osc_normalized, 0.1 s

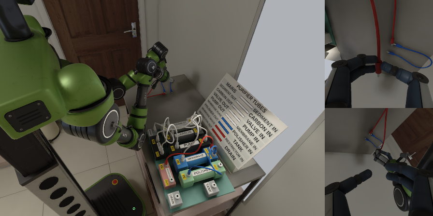R 593 50 1147, 58 55 -60, -44 83 34, 27, tips 0 -22 129, 12 21 131, -12 21 131. L 704 155 1024, 14 -24 -96, 32 93 -18, 5, tips 0 11 127, 12 -11 130, -12 -12 130. Base. Camera -4 -612 1757, 48 53 -70, 75 -66 1

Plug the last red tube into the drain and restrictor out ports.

[-0.002, 0.025, -0.084, -0.016, 0.034, 0.013, 0.58, 0.000, 0.000, 0.000, 0.000, 0.000, 0.000, 0.000, 0.000, 0.000, 0.009, -0.006, 0.159, -0.117, -0.071, 0.005, 1.00, 0.000, 0.000, 0.000, 0.000, 0.000, 0.000, 0.000, 0.000, 0.000, 0.000, 0.000, 0.000]
